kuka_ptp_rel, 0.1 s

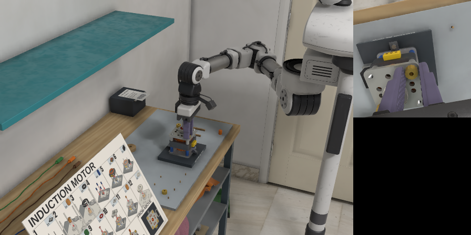R joints 60 91 -84 133 95 -93 -109, 590 42 940, 0 0 -100, -3 100 0, 20. Torso joints 645. Base. Camera 102 1380 1733, 33 -83 -46, -93 -38 2

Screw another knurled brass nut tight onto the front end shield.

PTP_REL {A1 0.02, A2 -0.75, A3 -0.03, A4 0.12, A5 -0.65, A6 -0.33, A7 -12.53}
SET_torso({t1 2.1})
